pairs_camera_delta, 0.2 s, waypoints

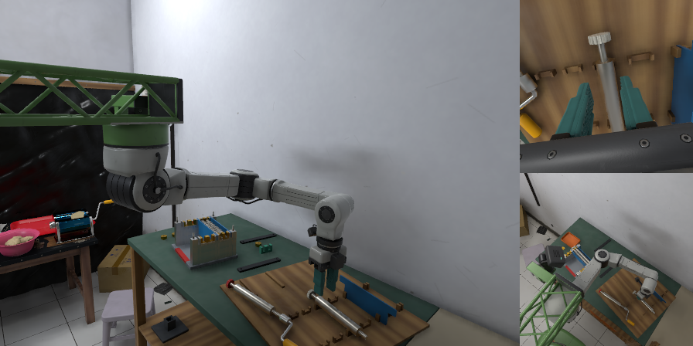R 181 319 873, -4 98 21, 85 -7 52, 35. Base. Camera 569, 4 -98 -21

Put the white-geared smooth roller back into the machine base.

position x=+9 y=+7 z=-12 rotation rx=-0.2 ry=-0.4 rz=-0.6 | base forward=+0 left=+0 turn_left=+0.0
